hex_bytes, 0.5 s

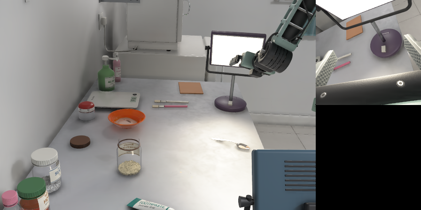R 332 360 1176, -9 42 90, 96 27 -3, 110. Camera 586, 1 40 92, 100 -2 0

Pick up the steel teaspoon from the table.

5266AE5338814C3538000
